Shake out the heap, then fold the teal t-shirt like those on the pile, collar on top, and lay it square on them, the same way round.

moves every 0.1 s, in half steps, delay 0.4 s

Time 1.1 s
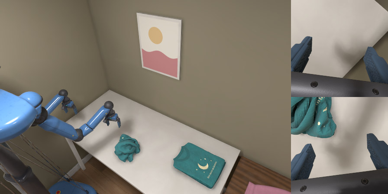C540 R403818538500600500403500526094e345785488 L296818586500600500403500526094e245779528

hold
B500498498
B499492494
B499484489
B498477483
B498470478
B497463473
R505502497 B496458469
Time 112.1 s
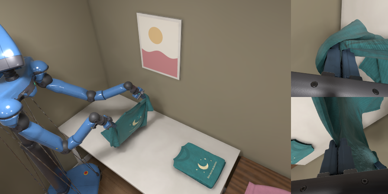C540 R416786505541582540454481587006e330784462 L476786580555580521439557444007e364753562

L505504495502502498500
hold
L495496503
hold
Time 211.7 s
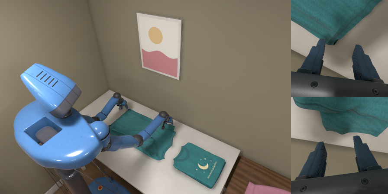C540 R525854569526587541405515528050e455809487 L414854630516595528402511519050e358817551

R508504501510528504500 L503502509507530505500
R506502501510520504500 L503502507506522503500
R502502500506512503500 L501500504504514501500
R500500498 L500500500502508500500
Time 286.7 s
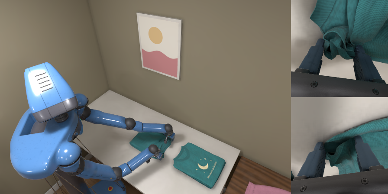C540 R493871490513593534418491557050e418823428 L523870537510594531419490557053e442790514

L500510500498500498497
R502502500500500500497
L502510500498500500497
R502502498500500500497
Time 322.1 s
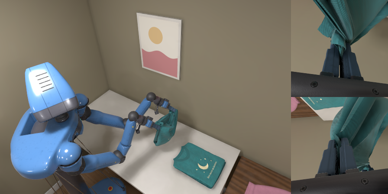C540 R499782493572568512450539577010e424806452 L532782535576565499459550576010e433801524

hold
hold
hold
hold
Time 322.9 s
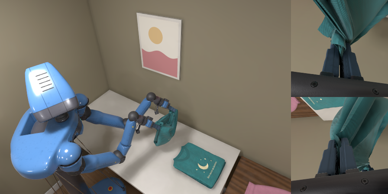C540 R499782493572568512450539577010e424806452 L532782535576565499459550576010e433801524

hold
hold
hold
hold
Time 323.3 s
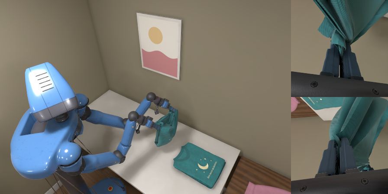C540 R499782493572568512450539577010e424806452 L532782535576565499459550576010e433801524

hold
L503500505
L505500509498500500500
R496500497 L508500513
L512500516498500502500
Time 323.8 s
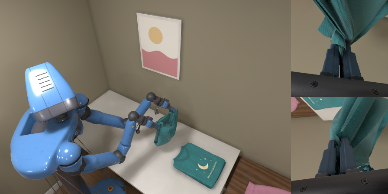C540 R499782493572568512450539577010e424806452 L532782535576565499459550576010e433801524

R496500497 L512500514
L509500510498498500500
L505500507
hold
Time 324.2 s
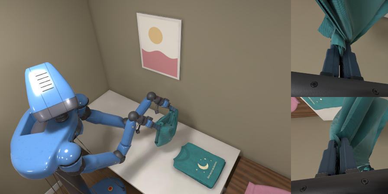C540 R499782493572568512450539577010e424806452 L533782537576565498458551575010e434800525

hold
hold
hold
hold
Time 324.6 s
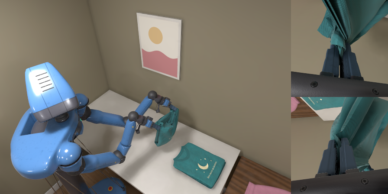C540 R499782493572568512450539577010e423807452 L535782538575566497457552574010e435799527

hold
hold
hold
hold
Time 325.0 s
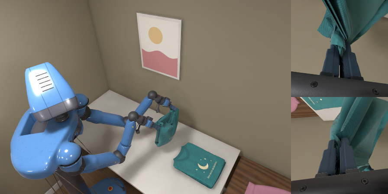C540 R499782493572568512450539577010e423807452 L535781538575566497458552574010e435799527

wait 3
R503500492498498502500 L508500499
R510500487493498503500 L515500494498498500500
R519498481491500503500 L525502486496496501500
R526498476487500504500 L532502479495494503500
R533500471485500506500 L536502476496492501500
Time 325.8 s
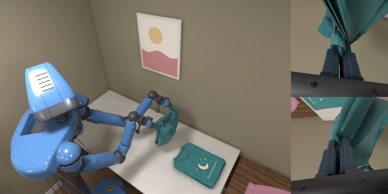C540 R499782493572568512450539577010e423807452 L535782538575566497457552574010e435799527

R536500467483500507500 L539500474494492501500
R536500467483498507500 L541500472491492503500
R535500469483498505500 L541500474491492503500
R537500470483500505500 L539500472493492503500
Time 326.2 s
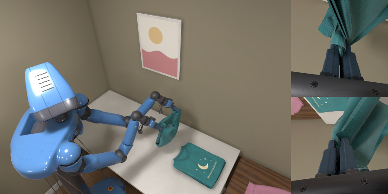C540 R504782489570571507448544573010e427804451 L540781535574567497454554571010e437795525

R538498468483500507500 L539500474493492503500
R535498469483498507500 L539500472492492501500
R537500470483498505500 L537500472492492501500
R537500470483498505500 L537500472493492503500
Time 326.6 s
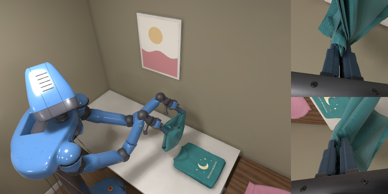C540 R512782482566575498445550567010e433799450 L548782528572569497449556565010e441789521

R538498468483500507500 L539500472493492503500
R537500470483500507500 L539498472491492503500
R537500470483498505500 L537498472491494503500
R535500471483498505500 L535498473491494503500
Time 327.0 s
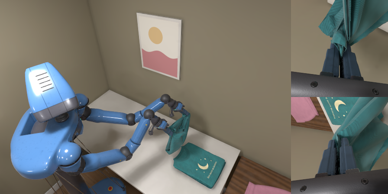C540 R521782476562577488442556560010e438794449 L557782522571570497444559559010e445782518

R531500475485498506500 L531498475494494501500
R523498482489498504500 L521498481496494501500
R514500486491500503500 L514498488
R505500493496500501500 L507496495498498500500
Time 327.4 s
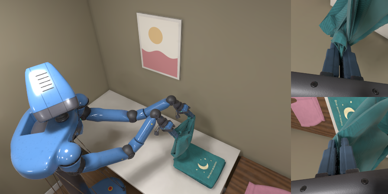C540 R528782470559578480440559553010e443787448 L564782517569572496440560553010e450770514

hold
hold
hold
L498500500
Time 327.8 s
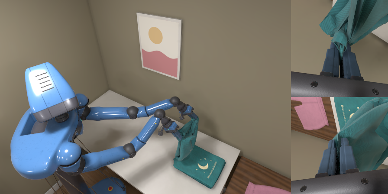C540 R534782465556578473437562548010e446783447 L570782512568573496437561549010e452758512

hold
hold
hold
hold
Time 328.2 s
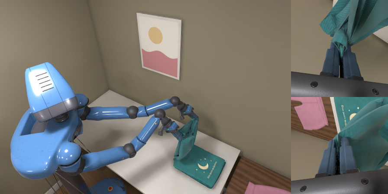C540 R534782465556578473437562548010e446783447 L570782512568573496437561548010e452757512

hold
hold
L500498500
hold
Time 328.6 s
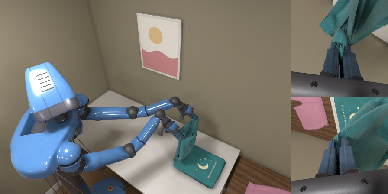C540 R534782465556578473437561548010e446783447 L570782512568573496437561548010e452758512

hold
hold
hold
hold
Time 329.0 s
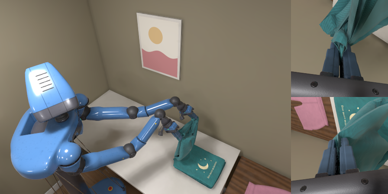C540 R534782465556578473437561548010e446783447 L570782512568573496437561548010e452757512

hold
hold
hold
hold
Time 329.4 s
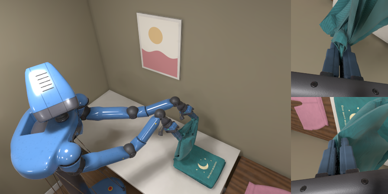C540 R534782465556578473437561548010e446783447 L570782512568573496437561548010e452757512

hold
hold
hold
hold
hold
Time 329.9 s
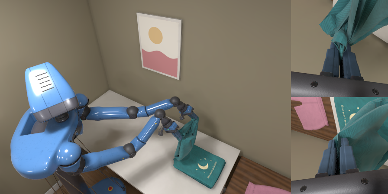C540 R534782465556578473437561548010e446783447 L570782512568573496437561548010e452757512

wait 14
B502499500
B505496500
B508493500
B511490500
B514487500
B517485500
B519483500
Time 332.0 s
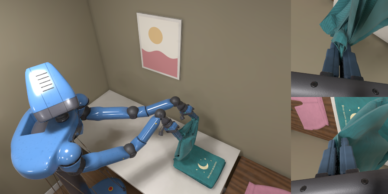C540 R535782465556578473437562547010e447783446 L571782512568573496437561548010e453757511

B521481499
B523479499
R500498498 B525478500
B527476500
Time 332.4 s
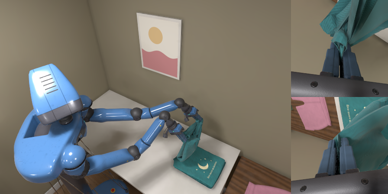C540 R543782459556578473437562548010e454783442 L579782506568573496437561548010e459757507

B528475500
B529475500
B529475500
B528475499
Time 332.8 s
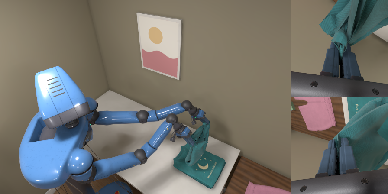C540 R553782452556578473437562548010e465783434 L588782499568573496437561548010e471757499

B528475499
B527476500
B526477500
B525478500
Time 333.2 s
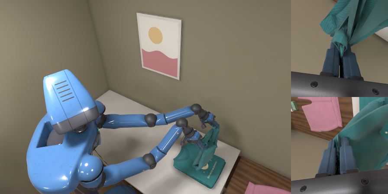C540 R569782442556578473437561548010e479783424 L605782488568573496437561548010e485757490

B523479500
B521481500
B519484500
B516486500
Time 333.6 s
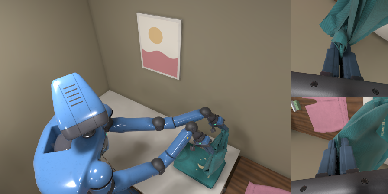C540 R582782432556578473437561548010e492783415 L618782479568573496437561549010e498757480

B513488500
B510491500
B507494500
B504497499
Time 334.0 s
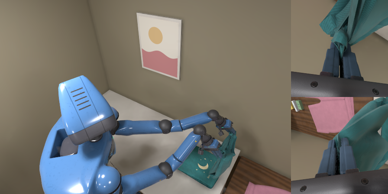C540 R592782425556578473437561548010e503783408 L628782472568573496437561549010e509757473

hold
hold
hold
hold
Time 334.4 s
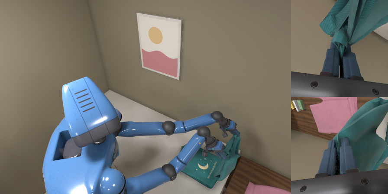C540 R596782422556578473437561548010e508783404 L632782469568573496437561549010e514757470

hold
hold
hold
hold
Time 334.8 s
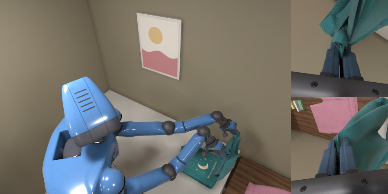C540 R596782423556578473437562548010e508783404 L632782469568573496438561549010e514757469

hold
hold
hold
hold
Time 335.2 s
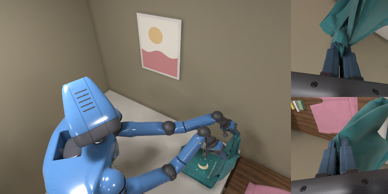C540 R596782422556578473437561548010e508783404 L632782469568573496438561549010e514757469

hold
hold
hold
hold
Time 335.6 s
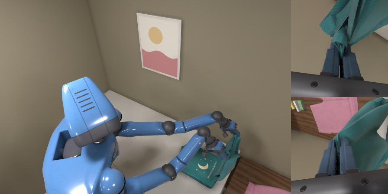C540 R596782422556578473437561548010e508783404 L632782469568573496438561549010e514757469

hold
hold
hold
R498506500 L498506500
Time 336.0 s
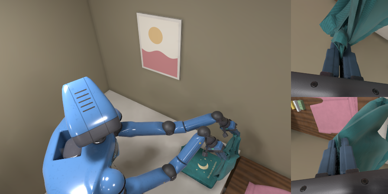C540 R596782422556578473437561548010e508783404 L632782469568573496438561549010e514757469

R498516502 L498516502
R497530504 L497530504
R497538504 L497538506
R495542505 L493544507498498500500
